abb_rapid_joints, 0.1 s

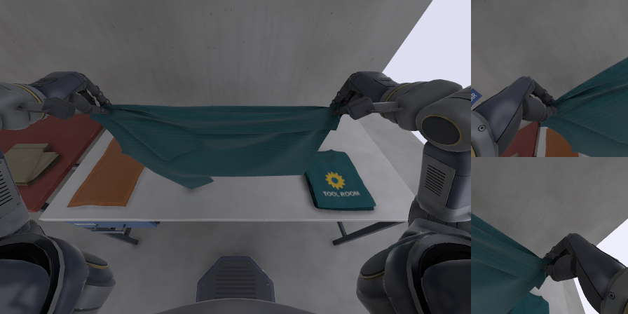R joints 59 69 -35 128 50 -98 32, 462 -263 1298, 50 0 -87, 87 0 50, 0, tips 17 38 124, 22 53 126, 2 49 125, -12 47 122, -27 87 110. L joints 71 65 -32 122 59 -90 19, 461 340 1298, 50 0 -87, -87 -1 -50, 1, tips 16 -37 125, 21 -53 127, 7 -52 127, -13 -49 122, -28 -49 109. Torso joints 681. Base. Head 0 52. Camera 109 0 1536, 62 0 -78, 0 -100 0
T_ROB_R: MoveAbsJ [58.9,69.3,-35.2,128.2,50.2,-97.5,32.4], vmax, fine, tool0;
T_ROB_R: g_MoveTo 0.0;
T_ROB_R: Set_thumb [17.3,37.6,124.1];
T_ROB_R: Set_index [22.1,52.9,126.4];
T_ROB_R: Set_middle [1.9,48.6,124.9];
T_ROB_R: Set_ring [-12.2,46.6,122.0];
T_ROB_R: Set_little [-27.4,86.8,109.9];
T_ROB_L: MoveAbsJ [70.9,65.4,-32.5,121.7,58.7,-89.9,18.8], vmax, fine, tool0;
T_ROB_L: g_MoveTo 0.8;
T_ROB_L: Set_thumb [16.0,-37.1,125.5];
T_ROB_L: Set_index [21.2,-53.5,126.6];
T_ROB_L: Set_middle [7.1,-52.2,126.5];
T_ROB_L: Set_ring [-13.1,-48.6,122.1];
T_ROB_L: Set_little [-27.6,-48.7,109.2];
Set_torso [681.3];
Set_base [0.0,0.0,0.0];
Set_head [0.0,51.6];

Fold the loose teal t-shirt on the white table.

T_ROB_R: MoveAbsJ [58.8,70.0,-34.4,128.1,50.7,-97.9,32.7], vmax, fine, tool0;
T_ROB_R: Set_thumb [21.3,78.6,101.1];
T_ROB_R: Set_index [18.1,24.9,112.4];
T_ROB_R: Set_middle [5.3,38.0,118.6];
T_ROB_R: Set_ring [-12.2,46.8,122.0];
T_ROB_R: Set_little [-27.2,88.3,109.3];
T_ROB_L: MoveAbsJ [70.8,66.2,-31.9,121.5,59.1,-90.3,19.0], vmax, fine, tool0;
T_ROB_L: g_MoveTo 0.0;
T_ROB_L: Set_thumb [21.1,-82.5,99.8];
T_ROB_L: Set_index [18.4,-27.2,113.3];
T_ROB_L: Set_middle [4.9,-38.2,118.7];
T_ROB_L: Set_ring [-12.6,-47.3,122.0];
T_ROB_L: Set_little [-27.1,-49.3,109.1];
Set_base [0.0,0.3,0.0];
Set_head [-0.1,51.6];
